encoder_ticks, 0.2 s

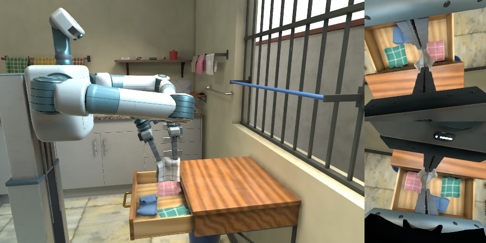R joints 83 3 -106 125 58 -93 125, 430 63 922, 35 0 -94, 0 -100 0, 3. L joints 90 24 -107 114 80 -75 -88, 515 63 923, 5 0 -100, 0 100 0, 2. Torso joints 772. Base. Camera 376 -1051 1372, 15 96 -23, 99 -16 -1
2997,2076,841,3468,2708,992,3476,3,3067,2324,834,3349,2954,1195,1049,2,772,0,0,2048

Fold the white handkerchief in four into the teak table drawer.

2997,2074,842,3459,2709,995,3470,0,3067,2327,834,3343,2954,1196,1039,5,772,-1,-2,2048
